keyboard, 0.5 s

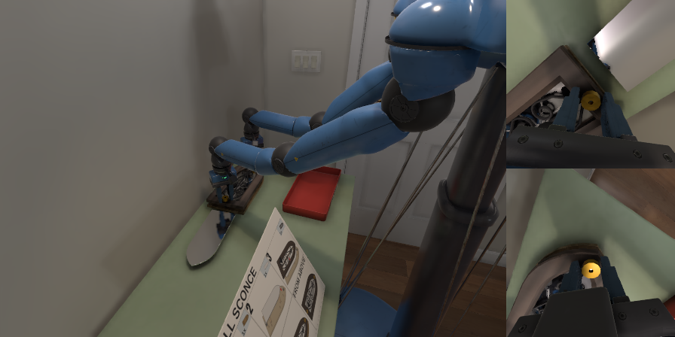R -30 708 1213, 0 100 0, 93 0 36, 31. L -136 708 939, 0 100 0, -94 0 -35, 34. Base. Camera 766, -2 53 85, 100 4 0

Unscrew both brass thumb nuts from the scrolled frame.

R> e30 L> a1 r1 e30 x3
